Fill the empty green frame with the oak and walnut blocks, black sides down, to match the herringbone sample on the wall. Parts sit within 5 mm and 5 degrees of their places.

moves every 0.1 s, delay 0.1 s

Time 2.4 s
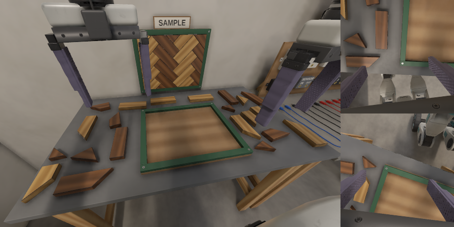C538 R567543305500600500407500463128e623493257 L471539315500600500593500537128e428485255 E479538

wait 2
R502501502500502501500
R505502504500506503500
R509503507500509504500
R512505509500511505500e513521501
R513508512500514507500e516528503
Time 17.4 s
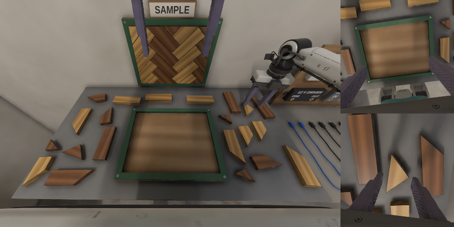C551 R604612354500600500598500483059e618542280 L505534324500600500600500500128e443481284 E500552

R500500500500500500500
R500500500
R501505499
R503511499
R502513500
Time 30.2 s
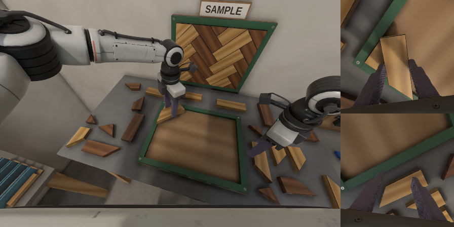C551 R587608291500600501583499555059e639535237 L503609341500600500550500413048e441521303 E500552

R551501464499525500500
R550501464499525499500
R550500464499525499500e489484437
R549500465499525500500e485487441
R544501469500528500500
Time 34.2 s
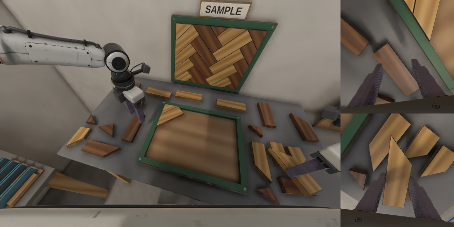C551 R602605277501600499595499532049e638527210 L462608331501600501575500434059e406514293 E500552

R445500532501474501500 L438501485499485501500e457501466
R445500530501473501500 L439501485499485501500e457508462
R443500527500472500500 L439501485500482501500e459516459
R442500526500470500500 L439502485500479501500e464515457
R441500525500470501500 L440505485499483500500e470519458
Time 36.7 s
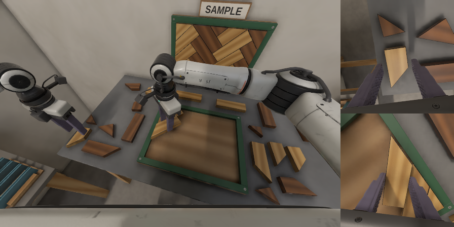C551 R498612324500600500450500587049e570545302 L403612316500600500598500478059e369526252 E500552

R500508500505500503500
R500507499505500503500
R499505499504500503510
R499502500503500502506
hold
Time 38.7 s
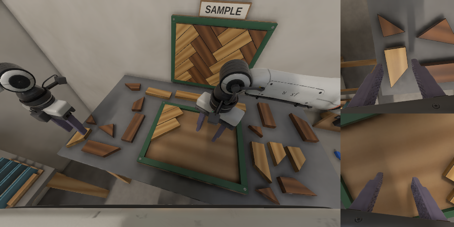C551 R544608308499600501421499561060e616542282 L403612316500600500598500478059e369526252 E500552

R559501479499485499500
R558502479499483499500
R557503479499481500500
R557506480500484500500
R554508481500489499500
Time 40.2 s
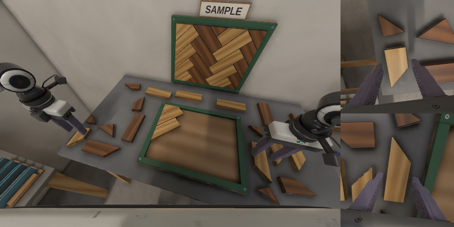C551 R591615292500600500403500526060e640535236 L403612316500600500598500478059e369526252 E500552

R500510500
R500506500500500500460
R500503500500500500460
R500501500500500500460
R500500500500500500460
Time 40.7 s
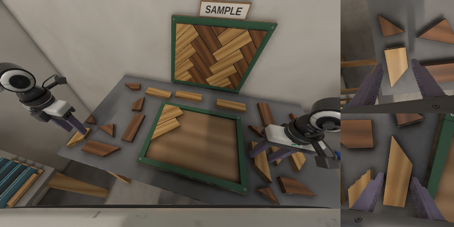C551 R591619292500600500403500526049e639536236 L403612316500600500598500478059e369526252 E500552

R500500500500500500490
R500500500500500500490
R500498500500500500490
R500488500
R499476500
R492468501
R483468503500501500500
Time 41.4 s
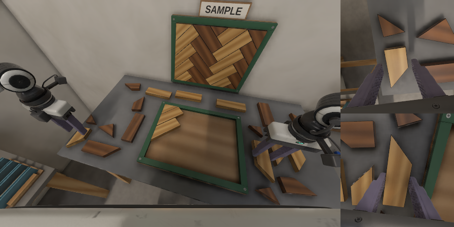C551 R591614292500600500403500526049e640535235 L403612316500600500598500478059e369526252 E500552

R468479506500507500500
R456491508499513500500e489506547
R448498508499514500500e482507556
R444500509500513500500e475508559
R442501509500513501500e469507558
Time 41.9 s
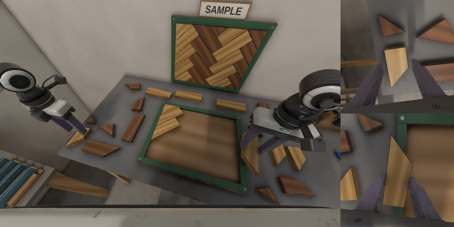C551 R572604295500600500409500541049e635537254 L403612316500600500598500478059e369526252 E500552

R442501510501514501500
R442500510501514501500
R442500509500514501500
R442500509500514501500
R442501510501514501500
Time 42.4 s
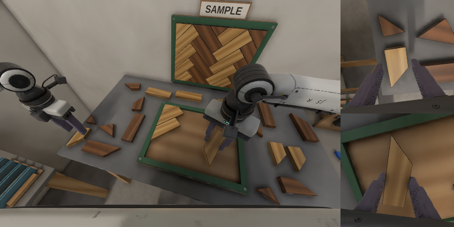C551 R536604300500600499424501565049e607542289 L403612316500600500598500478059e369526252 E500552

R442501510501516501500
R442502509500518501500
R443505509501515501500
R446507509501510501500
R457507508501507501500
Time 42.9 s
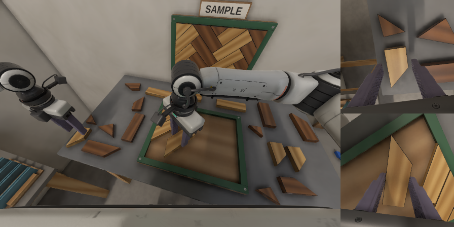C551 R505606305500600500445500584049e576544302 L403612316500600500598500478059e369526252 E500552

R471506506500505501500
R486504503
R496501501
R500500501501500500500
hold
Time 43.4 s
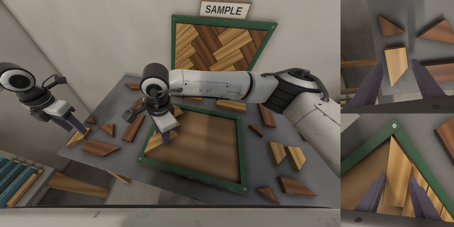C551 R494608307500600500450500587049e569545303 L403612316500600500598500478059e369526252 E500552

R500500500
R500503500
R500506501 L500501500
R500508501 L500505501
R500509500 L500510501
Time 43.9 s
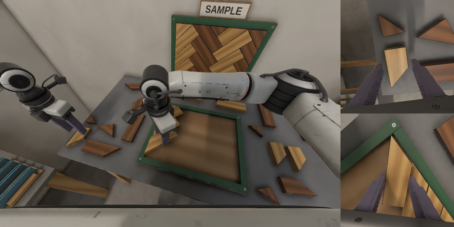C551 R494610308500600500450500587049e569546302 L403613317500600500598500478059e369526252 E500552

R500510500503500501500 L500512500
R499509500505500503500 L500512500
R498507499505500504500 L500510500
R499505499504500503510 L500507500500500500460
R500502499502500501506 L500503500500500500460
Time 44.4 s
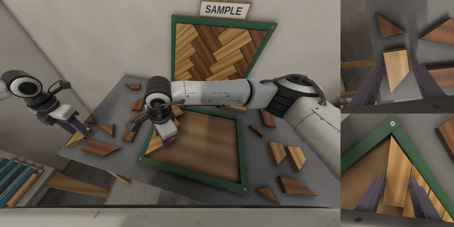C551 R493615307496600507450492586049e571549302 L403618317500600500598500478059e369528254 E500552

R500500500 L500501500500500500460
hold
hold
L500499500500500500490
L500497500500500500490
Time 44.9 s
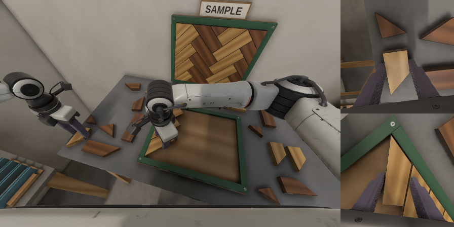C551 R493615307496600508450491586055e571549302 L403619317500600500598500478048e370528254 E500552

R499500502 L500486501500500500490
R498498503 L502473500
R501487502497500499500 L511467497
R507477500495501497490 L523469494500501500500
R522480502495508497500 L538481491499509500500e505488511
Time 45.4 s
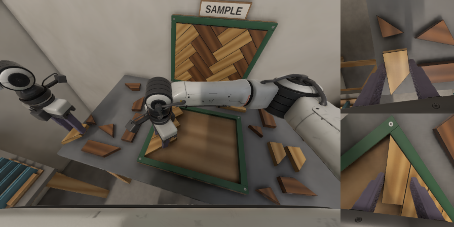C551 R494611308497600505451494587055e571546302 L407607316500600501598500478048e369525252 E500552

R538489504496516498500 L550494488499517500500e509487520
R552497507498521499500 L558499486500518500500e514488527
R560500508499524500500 L562500485500517500500
R563501509499525500500 L563500484500517499500
R562501509499525499500 L563501484499516499500
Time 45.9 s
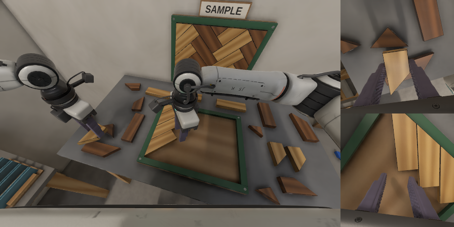C551 R515607311499600501479499598045e590545298 L433604310499600501589501454048e375520264 E500552

R562501509500525499500 L562501485499516499500e536490542
R562501509500525499500 L562501485500517499500e542490541
R562501509500525499500 L562501485500520499500e545492538
R562501509500524499500 L561502485500521499500
R562501509500524500500 L560504486500517499500
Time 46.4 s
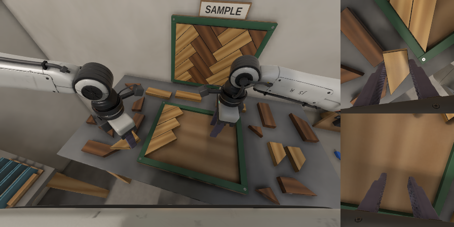C551 R550608316500600501527500596045e616544281 L467605301499600500568501427048e397515287 E500552

R561501509499525500500 L559507486500512499500
R556501508499528499500 L548508488500508499500e547504519
R551501508500530499500 L533507492500505499500e533503511
R553504508501525499500 L517503496500503499500e515502505
R555508508500517499500 Le503501501
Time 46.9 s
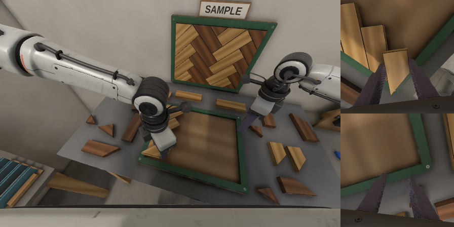C551 R582608321500600500571500571045e630541263 L494608294499600500551500414048e424516300 E500552

R547509507500512500500 L500500501
R533507505501508500500
R517504502501504499500
hold
L500500500
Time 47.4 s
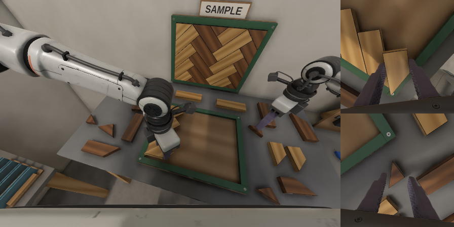C551 R603612323500600500584500554045e634540255 L495608294500600500550500413048e425517300 E500552

hold
R500500501
L499503499
R500501500 L499507499
R500505500 L499509499
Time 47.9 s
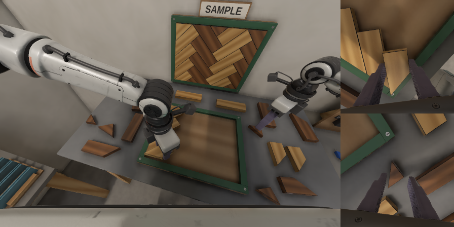C551 R603612324500600500584500554045e634540255 L495609294500600500550500413048e425517300 E500552

R500510500 L499510500
R500513500 L499510500502500501500
R500513500 L499508499505500502500
R500511500 L498506499506501503500
R500507500500500500460 L498504499505500503510
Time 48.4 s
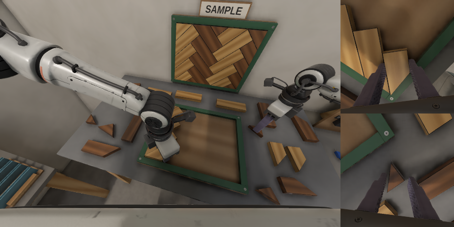C551 R603618324500600500584500554045e634542256 L495615293497600506549506413048e428519301 E500552

R500503500500500500460 L499502500503500502506
R500501500500500500460
R500500500500500500460 L500500500
hold
hold
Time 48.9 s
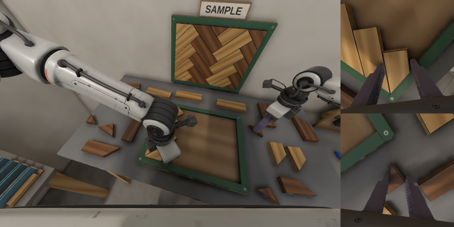C551 R603619324500600500584500554033e634542256 L494615293495600509549510413054e430518302 E500552

R500498500
R500487500 L499500502
R498474499 L498498503
R490467496e501490500 L497488501497500498500
R481469493499499500500e500489503 L495479500494501497505
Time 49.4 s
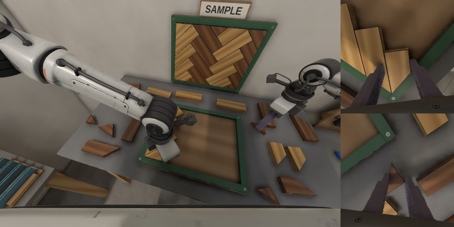C551 R602611323500600501584499554033e634541255 L494614294496600508549509413054e429518301 E500552

R467480488499493500500 L482481501494506497500
R454492483499487500500 L466488502495512498500e456495485
R446498481499486500500 L453495504498516499500e449497479
R443500480500487500500 L445500505499518500500e445501473
R442501479500488501500 L442501505500519501500e445504467
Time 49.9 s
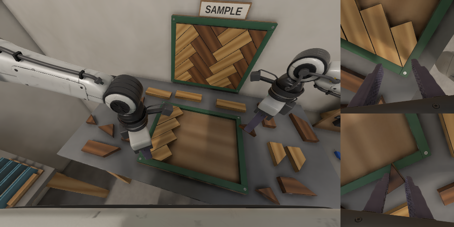C551 R580604315501600500574499568033e632538260 L477607295501600500531500405059e409515294 E500552

R442501479499488501500 L442501505500520501500e448505462
R443501479499487500500 L442502505500523501500e453506458
R443501480500487500500 L442503506500526501500e457509455
R442501480500488501500 L443506506500521501500e464512455
R442501479499487501500 L446509505500515501500e472513458
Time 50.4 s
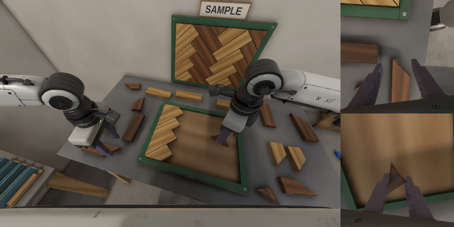C551 R548605304501600501555499583033e620542278 L445609298501600500490500401059e381519272 E500552

R443501479499484501500 L457509504500510501500
R443502480500483501500 L470507503500507501500
R443505480500486501500 L485504502500504501500
R445507481500491501500
R456507484500494501500 L499500500
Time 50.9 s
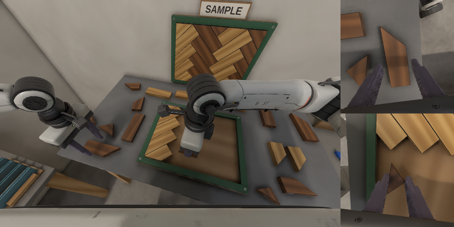C551 R513607292501600500530500595033e587546299 L428612300500600500475500403059e371525256 E500552

R470506489500496501500
R485504495500498501500
R496501499 L501500500
R500500500
hold
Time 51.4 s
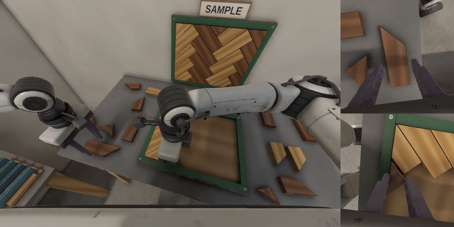C551 R505608288500600500526500597033e578548301 L428612300500600500476500403059e371525256 E500552

hold
R499503500
R498506501 L500501500
R499509501 L500505500
R500510500501499500500 L500510500
R499509499503499499500 L500513500
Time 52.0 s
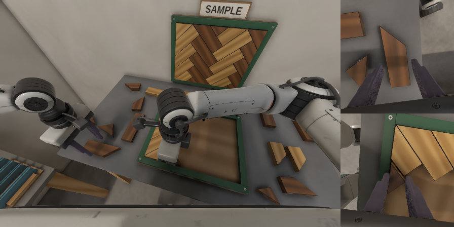C551 R504611289500600500526500597033e578549301 L428613300500600500476500403059e371525256 E500552

R497508499505500498500 L500513501
R498506499506500498500 L500510500
R498504499506500499510 L500507500500500500460
R499502500504500500507 L500503500500500500460
R499501500501500500500 L500501500500500500460
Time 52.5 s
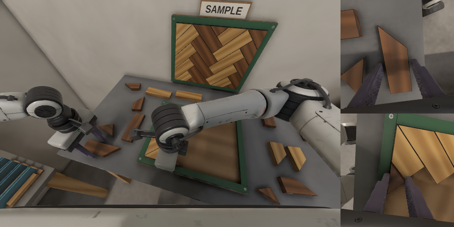C551 R504615288503600509526491596033e574550301 L428619300500600500476500403059e371526258 E500552

R500500500
L500500500501500500490
L500500500501500500490
R500498500 L500498500500500500490
R502487499496500501500 L500486500
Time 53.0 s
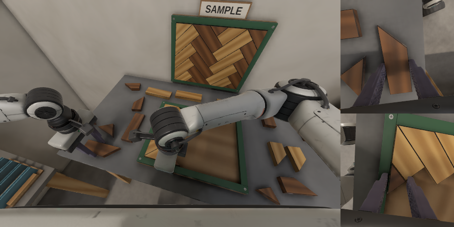C551 R503615288503599510526490596040e574550301 L428619300500600500476500403048e371527258 E500552

R507477499493500502500 L502474500
R523479502494500502500 L511467498
R541486505495500501500 L522468495500501500500
R553492508 L538480491500509500500
R559495509 L552493488499516500500
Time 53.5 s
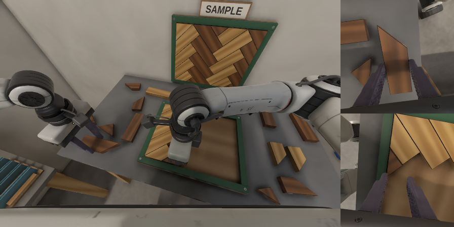C551 R516606290500600500526500597040e594546296 L435605298500600501473501404048e374522261 E500552

R561495510 L559500486499517500500e536485551
R561495510 L561501485500516500500e545486552
R561496510 L561501484500518499500e550490548
R561496509 L562502485500520499500e555494544
R561495510 L561504486500516499500e560498539
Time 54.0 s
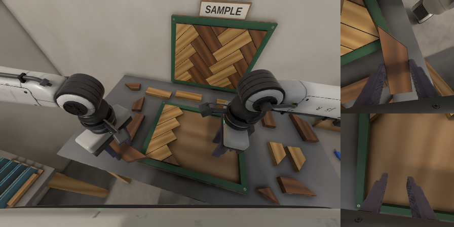C551 R546604295499600500526500597040e620542278 L464605291499600500446499416048e393516284 E500552

R561495511 L558505486500511499500e561501531
R560495510 L547505489500507498500
R558496509 L533505492500505498500
R546496507 L517503496500503499500
R533497505
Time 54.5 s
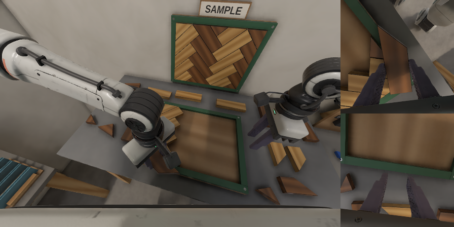C551 R580601300500600500526500597040e636537250 L491607284500600500430500429048e422516299 E500552

R517499504 L500499501
hold
R500500500
R500500500500500500500
hold
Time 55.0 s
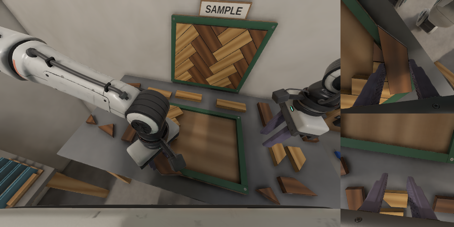C551 R589600301500600500526500597040e638535245 L493607284500600500429500429048e423516300 E500552

R500500500
B500500499
L500500500 B503500490
B507500473
B511500456
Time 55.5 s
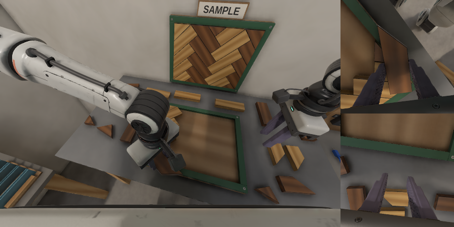C551 R589600301500600500526500597040e638535245 L493607284500600500429500429048e423517300 E500552

R501501500 B513499445
R501500499 L501500500 B514499441
B513499444
B511500454
B507500470
